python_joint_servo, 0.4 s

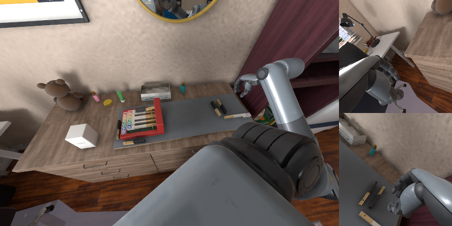R joints -38 37 59 124 59 -81 -1, 249 -665 217, -3 -2 -100, 91 -41 -2, 23, tips 17 27 124, 25 67 125, 6 67 125, -13 40 67. L joints -36 72 17 127 40 -58 56, 438 454 176, 2 -1 -100, -90 -43 -1, 23, tips 17 -27 124, 25 -67 125, 6 -67 125, -14 -68 121. Torso joints 699. Base. Head -38 52. Camera 109 -82 648, 49 -36 -79, -61 -79 -2
right.servo_j([-0.670, 0.649, 1.030, 2.171, 1.038, -1.419, -0.009])
right.gripper.move(0.023)
right.move_thumb(0.017, 0.027, 0.124)
right.move_index(0.025, 0.067, 0.125)
right.move_middle(0.006, 0.067, 0.125)
right.move_ring(-0.013, 0.040, 0.067)
left.servo_j([-0.632, 1.249, 0.295, 2.224, 0.703, -1.005, 0.984])
left.gripper.move(0.023)
left.move_thumb(0.017, -0.027, 0.124)
left.move_index(0.025, -0.067, 0.125)
left.move_middle(0.006, -0.067, 0.125)
left.move_ring(-0.014, -0.068, 0.121)
torso.move(0.699)
base.move(0.000, 0.000, 0.000)
head.move(-0.655, 0.902)

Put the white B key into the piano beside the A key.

right.servo_j([-0.686, 0.572, 1.102, 2.172, 1.055, -1.410, -0.034])
right.gripper.move(0.022)
right.move_ring(-0.013, 0.040, 0.066)
left.servo_j([-0.631, 1.250, 0.295, 2.224, 0.704, -1.006, 0.985])
left.move_index(0.025, -0.066, 0.125)
left.move_ring(-0.015, -0.068, 0.121)
